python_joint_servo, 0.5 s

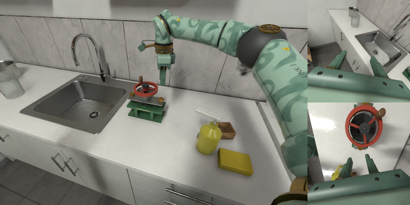R joints 115 38 -106 65 -112 112 -75, 586 -319 1114, 1 -1 -100, 90 -44 1, 39. L joints 52 46 -24 129 67 -116 -96, 544 285 1171, 87 7 -50, 9 -100 1, 72. Torso joints 351. Base. Head -28 38. Camera 136 -42 1400, 70 -36 -62, -46 -89 0
right.servo_j([2.000, 0.662, -1.857, 1.127, -1.952, 1.948, -1.313])
right.gripper.move(0.039)
left.servo_j([0.900, 0.795, -0.428, 2.258, 1.169, -2.023, -1.674])
left.gripper.move(0.072)
torso.move(0.351)
base.move(0.000, 0.000, 0.000)
head.move(-0.482, 0.665)

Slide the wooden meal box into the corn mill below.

right.servo_j([2.002, 0.669, -1.856, 1.141, -1.953, 1.947, -1.308])
left.servo_j([0.902, 0.794, -0.429, 2.265, 1.175, -2.034, -1.665])
base.move(-0.016, -0.012, 0.000)
